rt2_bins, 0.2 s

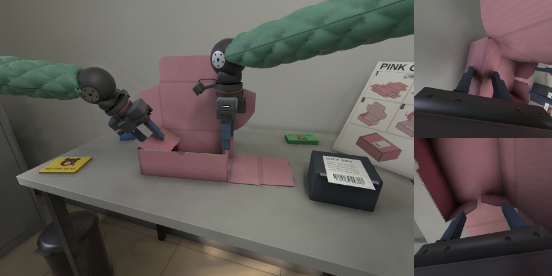R 767 -110 87, 2 0 -100, 100 8 2, 77. L 746 109 74, 43 -40 -81, 7 -88 47, 40. Base. Camera 225 -213 321, 88 27 -39, 28 -96 -3

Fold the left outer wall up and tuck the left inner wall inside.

0 128 128 128 128 128 128 75 128 127 121 151 130 128 170 128 128 128
